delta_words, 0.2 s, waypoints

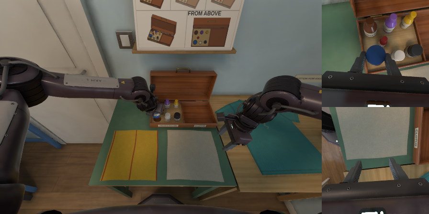R 269 485 240, -14 99 1, 5 0 100, 64. L -31 521 442, 14 85 51, 96 0 -27, 44. Base. Head 0 48. Camera 1433, 0 75 67, 100 0 0

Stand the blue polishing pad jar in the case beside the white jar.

R right 0 L right 7 down 16 near 4 tipaway 0 close 8 B500500500
